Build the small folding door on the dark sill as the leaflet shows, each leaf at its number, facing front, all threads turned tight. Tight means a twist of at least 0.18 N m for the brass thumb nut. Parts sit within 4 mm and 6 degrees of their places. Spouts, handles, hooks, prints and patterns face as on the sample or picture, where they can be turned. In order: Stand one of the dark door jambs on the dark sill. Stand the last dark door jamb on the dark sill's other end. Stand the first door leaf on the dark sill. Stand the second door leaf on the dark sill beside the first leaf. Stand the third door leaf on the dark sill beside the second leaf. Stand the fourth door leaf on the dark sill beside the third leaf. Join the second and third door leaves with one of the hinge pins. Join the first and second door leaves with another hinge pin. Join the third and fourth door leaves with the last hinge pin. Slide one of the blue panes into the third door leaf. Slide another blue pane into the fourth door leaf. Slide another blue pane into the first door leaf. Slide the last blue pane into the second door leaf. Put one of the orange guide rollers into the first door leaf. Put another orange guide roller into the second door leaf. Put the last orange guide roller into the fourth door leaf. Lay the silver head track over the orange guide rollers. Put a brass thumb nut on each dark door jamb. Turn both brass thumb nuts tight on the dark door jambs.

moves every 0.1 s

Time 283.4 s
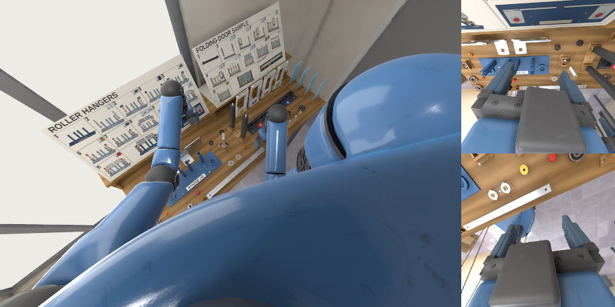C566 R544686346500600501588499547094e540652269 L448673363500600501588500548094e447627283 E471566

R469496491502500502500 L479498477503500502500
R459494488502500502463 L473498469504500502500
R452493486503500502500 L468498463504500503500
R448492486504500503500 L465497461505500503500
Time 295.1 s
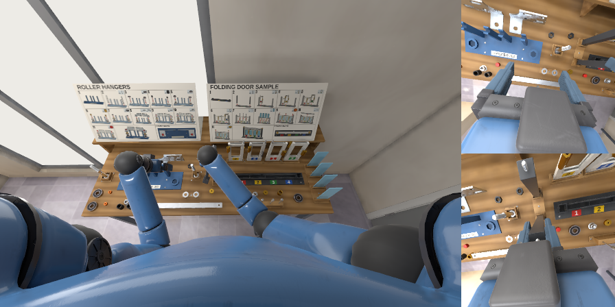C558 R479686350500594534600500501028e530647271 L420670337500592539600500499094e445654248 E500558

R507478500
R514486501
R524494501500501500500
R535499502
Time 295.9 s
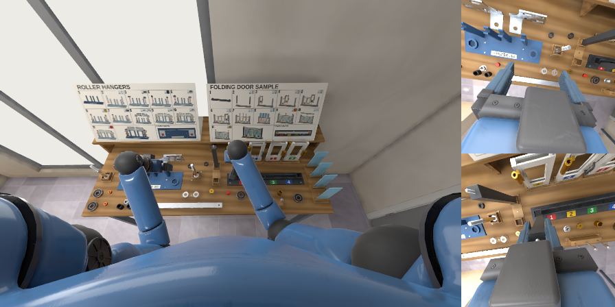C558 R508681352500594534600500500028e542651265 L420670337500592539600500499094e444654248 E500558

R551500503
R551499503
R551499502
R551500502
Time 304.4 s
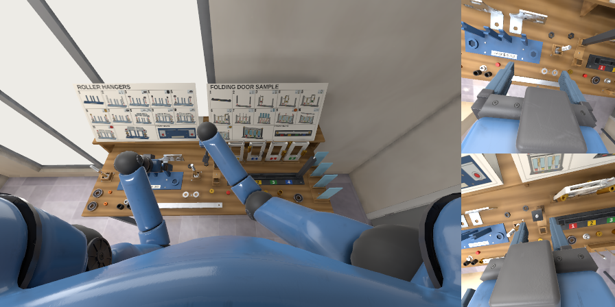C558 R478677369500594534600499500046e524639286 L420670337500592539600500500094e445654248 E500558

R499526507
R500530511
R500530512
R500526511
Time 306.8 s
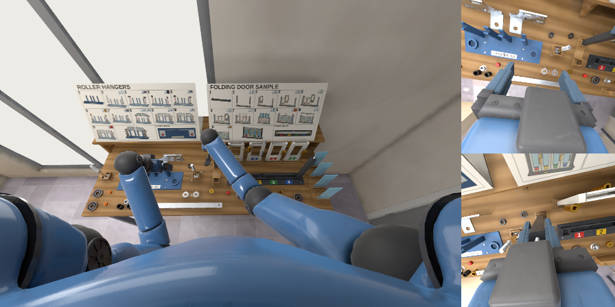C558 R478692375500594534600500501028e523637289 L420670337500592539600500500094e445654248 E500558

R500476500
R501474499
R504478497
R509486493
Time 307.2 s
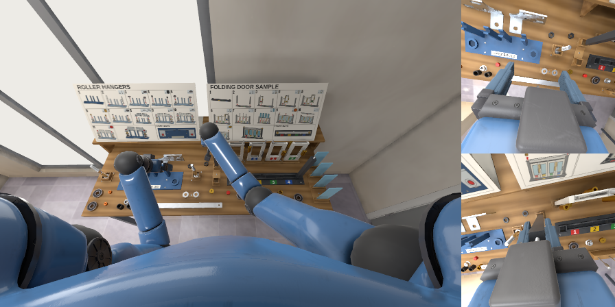C558 R480682374500594534600500501028e524637289 L420670337500592539600500499094e445654248 E500558

R516493488
R523497482
R531499476
R534500474
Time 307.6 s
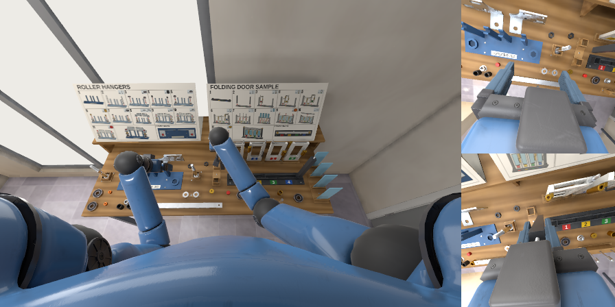C558 R491681365500594534600500501028e531644281 L420670337500592539600500499094e445654248 E500558

R533501474
R528501478500500500500
R521503485
R512506491
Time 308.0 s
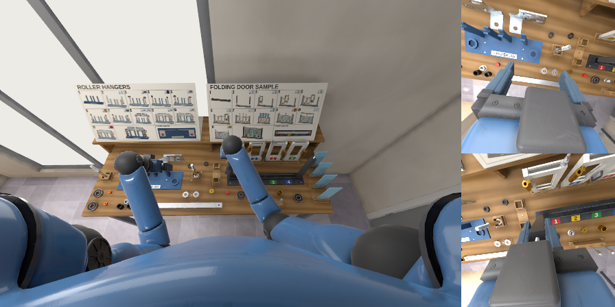C558 R501682357499594534600500501028e539649271 L420670337500592539600500499094e444654249 E500558

R505508496
R502507499
hold
hold
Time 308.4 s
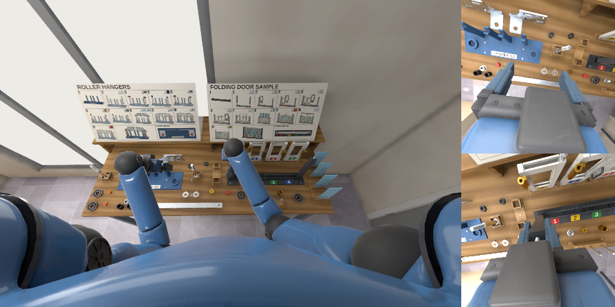C558 R502684356500594534600500501028e540650269 L420670337500592539600500500094e445654248 E500558

R500499499
hold
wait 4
R500500500
R500502500
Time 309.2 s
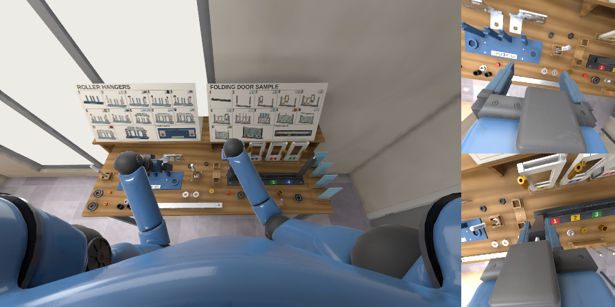C558 R502685356500594534600500501028e540650269 L420670337500592539600500499094e445654248 E500558

R500504500501500500500
R500505500
R500505499
R501505499
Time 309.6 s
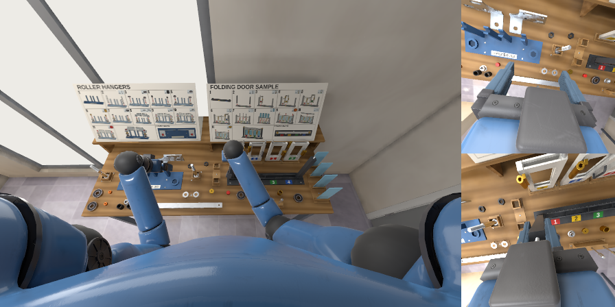C558 R502687356500594535600500501028e540650268 L420670337500592539600500500094e445654248 E500558

R501505500
R500505500
R500505500
R500505500
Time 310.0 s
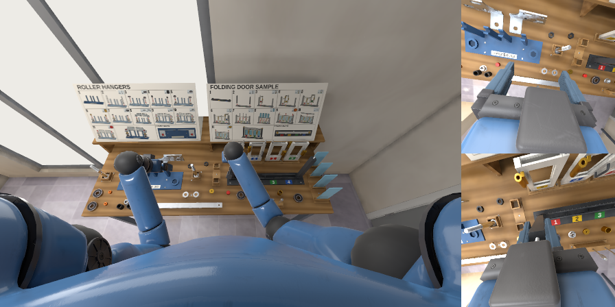C558 R502690356500594535600500501028e541651268 L420670337500592539600500500094e445654248 E500558

R500505500
R500504499
R500504499
R500505500
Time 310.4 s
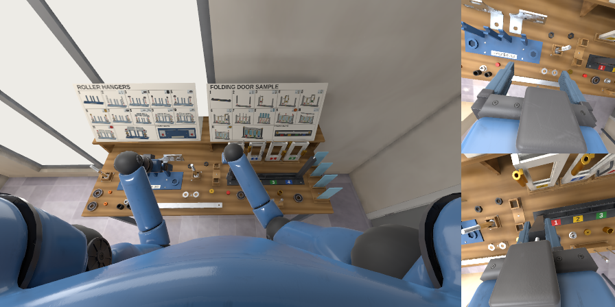C558 R502692356500594535600500501028e541651267 L420670337500592539600500500094e445654248 E500558

R500505500
R500504500
hold
R500499500
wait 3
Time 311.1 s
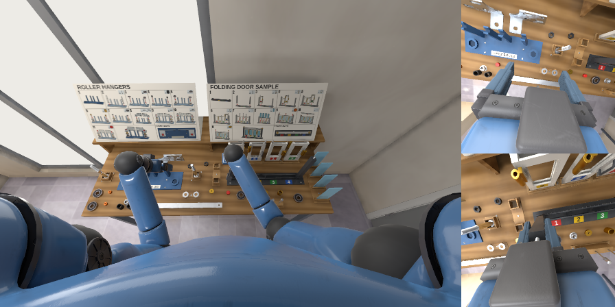C558 R502693356500594535600500501028e541651267 L420670337500592539600500500094e445654248 E500558

hold
hold
R500500499500500500518
R499500499
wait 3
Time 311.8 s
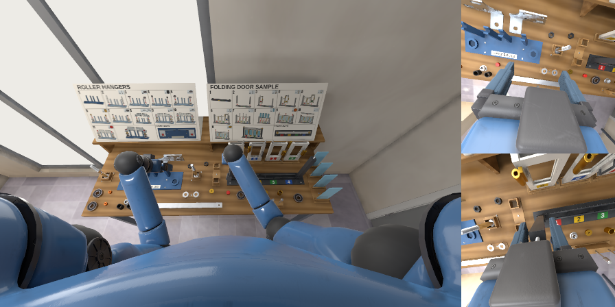C558 R502693356500594535600500501046e541651267 L420670337500592539600500500094e445654248 E500558

hold
R501499500
R501495499
R500490496
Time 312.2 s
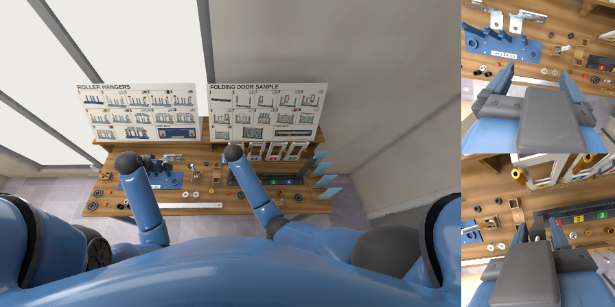C558 R502692356500594535600500501046e541651267 L420670337500592539600500500094e445654248 E500558

R500480492
R500470489
R500464489500497499500
R500462491499493499500
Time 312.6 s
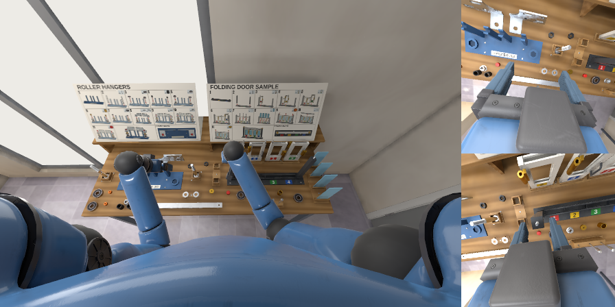C558 R502681352499594535600500503046e541651266 L420670337500592539600500499094e445654248 E500558

R501467496498490498500
R504475501497488497500
R511485506497487497500
R518492510497486498500
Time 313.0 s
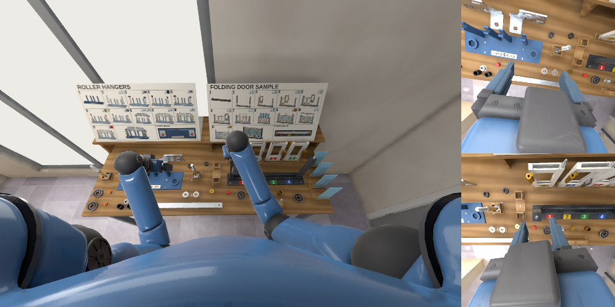C558 R505669352497595531598497520046e540650271 L420670337500592539600500499094e445654248 E500558

R528497515497483497500
R537499519497480496500
R542500521496478496500
R543501522496477496500
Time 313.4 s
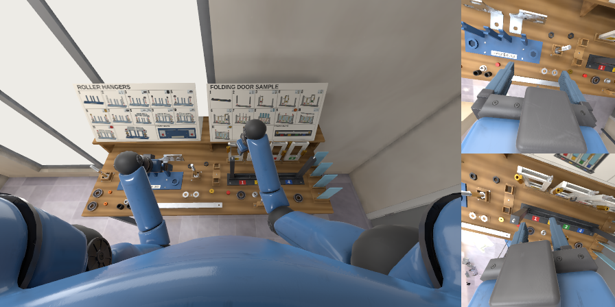C558 R520668360493597525588494548046e544648277 L420670337500592539600500499094e445654248 E500558

R544501523496476495500
R544500523496476495500
R543499522496477495500
R544500522496476495500
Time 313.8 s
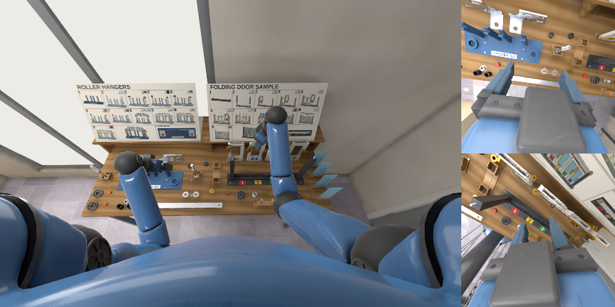C558 R539669369492598515565493576046e550644288 L420670337500592539600500499094e445654248 E500558

R544500522496476495500
R544500522497477495500
R542499521497478496500
R538500519497479496500
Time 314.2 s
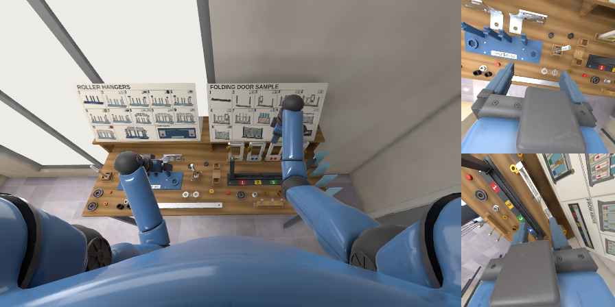C558 R556669378494600508538495593046e557636299 L420670337500592539600500499094e445654248 E500558

R529503515498483496500
R519507509498486497500
R510516504498487497500
R505524502498486497500
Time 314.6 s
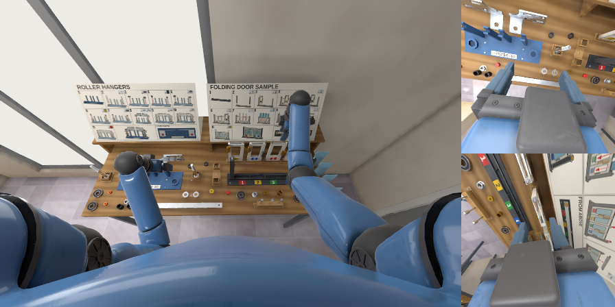C558 R568673384498600502510498599046e560632305 L420670337500592539600500500094e444654248 E500558

R502530501499489498500
R500531501499495499500
R499532501500498499500
R500531502
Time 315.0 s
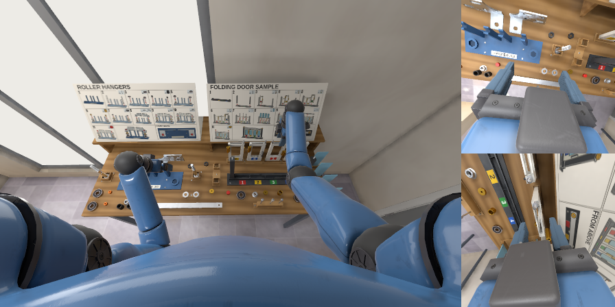C558 R568687384500600500500500600046e560632305 L420670337500592539600500500094e445654248 E500558

R500525500
R500516500
R500508500
hold
